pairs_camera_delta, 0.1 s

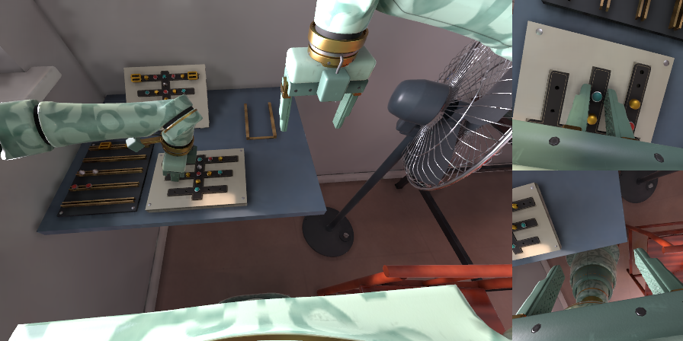R 100 -89 375, 0 56 83, 100 -6 4, 90. L -221 8 569, -33 54 78, -8 -83 54, 19. Base. Camera 505, 0 -55 -83

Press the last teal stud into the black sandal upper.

R: position x=+0 y=+0 z=+0 | L: position x=+0 y=+1 z=+0 rotation rx=+0.0 ry=+0.0 rz=+0.2 grip=+7
